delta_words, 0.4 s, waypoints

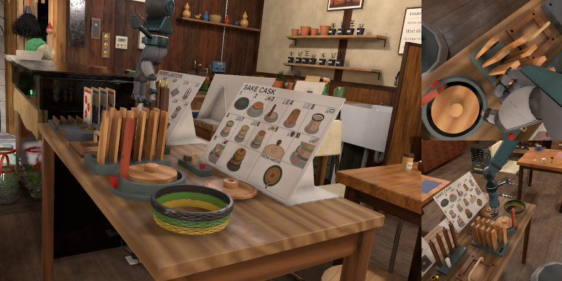R -139 106 970, 36 79 -49, -53 61 59, 13, tips 17 48 121, 23 75 100, 4 77 105. Base. Camera 323, 2 20 98, 100 -9 0

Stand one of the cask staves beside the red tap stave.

R right 1 away 37 cw 33 tipright 2 open 1t500500500i500500500m500499500
